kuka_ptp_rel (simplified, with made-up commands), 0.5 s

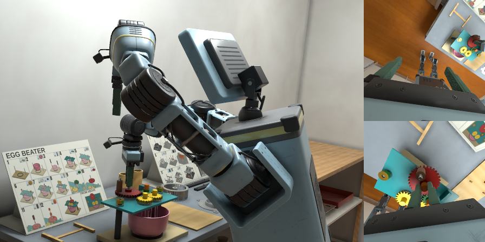R joints 121 39 -104 97 99 -83 26, 507 -202 1012, 0 -1 -100, 50 -86 0, 17. L joints 152 31 -90 88 -53 112 -116, 406 161 1332, 0 0 -100, 0 -100 0, 110. Torso joints 464. Base. Camera -104 1510 1544, 24 -96 -16, -96 -26 9

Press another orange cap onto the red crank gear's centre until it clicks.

R: PTP_REL {A1 -1.10, A2 -0.05, A3 -0.32, A4 0.04, A5 -0.95, A6 0.92, A7 0.16}
R: GRIP(0.0)
